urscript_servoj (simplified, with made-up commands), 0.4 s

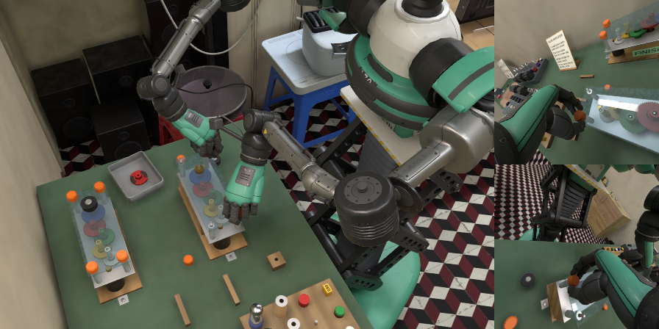R joints 82 44 -96 82 121 -83 -106, 428 -167 142, 1 0 -100, -74 67 0, 19, tips 15 29 125, 24 63 125, 6 63 125, -10 40 66, -21 39 60. L joints 85 20 -104 106 51 -102 133, 426 36 142, 0 0 -100, -73 -68 0, 17, tips 15 -30 124, 24 -63 125, 6 -62 125, -10 -41 66, -22 -39 60. Torso joints 325. Base. Camera 664 627 1085, -26 -58 -77, -91 41 0
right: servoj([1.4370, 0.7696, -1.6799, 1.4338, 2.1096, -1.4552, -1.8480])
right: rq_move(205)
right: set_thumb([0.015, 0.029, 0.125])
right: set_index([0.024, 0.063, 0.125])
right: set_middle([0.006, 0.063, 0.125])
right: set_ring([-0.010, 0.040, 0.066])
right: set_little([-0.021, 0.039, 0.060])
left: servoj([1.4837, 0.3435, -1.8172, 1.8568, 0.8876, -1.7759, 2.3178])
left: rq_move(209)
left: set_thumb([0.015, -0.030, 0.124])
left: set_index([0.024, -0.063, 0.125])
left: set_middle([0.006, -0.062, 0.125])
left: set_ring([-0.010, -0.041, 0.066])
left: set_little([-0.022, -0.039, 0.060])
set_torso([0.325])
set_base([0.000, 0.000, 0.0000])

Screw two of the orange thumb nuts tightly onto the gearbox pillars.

right: servoj([1.4187, 0.9837, -1.6799, 1.6665, 2.0838, -1.0772, -1.3461])
right: rq_move(255)
right: set_thumb([0.019, 0.060, 0.111])
right: set_index([0.022, 0.049, 0.120])
right: set_middle([0.005, 0.049, 0.119])
right: set_ring([-0.010, 0.040, 0.061])
right: set_little([-0.020, 0.039, 0.055])
left: servoj([1.5271, 0.4317, -1.8702, 1.9684, 0.7938, -1.6229, 2.1178])
left: rq_move(253)
left: set_thumb([0.018, -0.061, 0.111])
left: set_index([0.022, -0.048, 0.120])
left: set_middle([0.005, -0.049, 0.119])
left: set_ring([-0.010, -0.041, 0.061])
left: set_little([-0.020, -0.039, 0.056])
